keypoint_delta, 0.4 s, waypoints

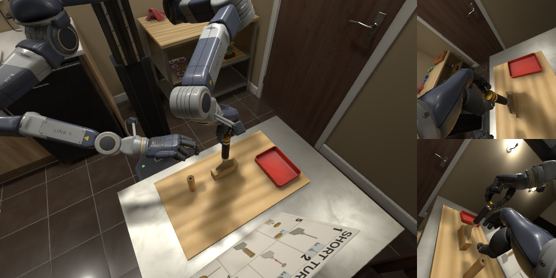R -87 548 376, 57 82 4, 82 -57 7, 43, tips 15 18 124, 24 77 125, 6 76 125, -10 40 66, -21 39 60. L 36 480 395, 0 100 0, -62 0 -79, 27, tips 16 -26 125, 24 -69 126, 6 -67 124, -10 -43 56, -22 -42 51. Base. Camera 1521, -3 78 62, 100 4 0

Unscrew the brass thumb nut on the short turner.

R500500500496502500504497500t500500500i500500500m500500500r500500499l500500501 L501499500472501526527501473t500506500i499496500m501494501r500503507l500501506 B500500500
